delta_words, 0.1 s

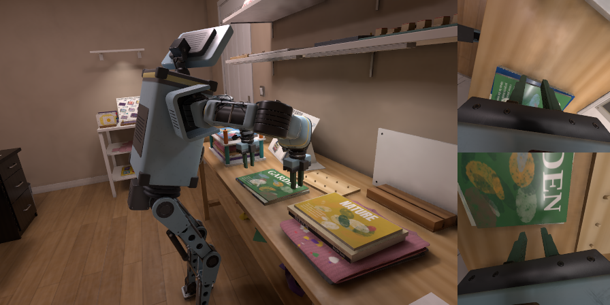R 245 476 970, 0 100 0, 83 0 56, 30. L 69 475 1231, 1 100 -1, 84 0 55, 30. Base. Camera 535, -2 31 95, 100 7 0

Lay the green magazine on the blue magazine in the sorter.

R up 1 away 2 tipaway 0 L away 2 tipaway 0 B516523454
